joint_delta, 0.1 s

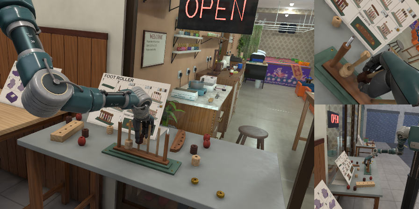R joints -43 14 65 89 68 -51 -43, 75 -602 89, 0 -3 -100, 87 -50 1, 28, tips 16 25 124, 21 69 125, 4 68 125, -12 63 122, -27 65 110. Torso joints 884. Base. Camera -784 -303 504, 88 -38 -28, -37 -93 9

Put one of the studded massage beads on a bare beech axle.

R500500500499500500500499t500499500i500501500m500501500r500501500l500501500 B500500500
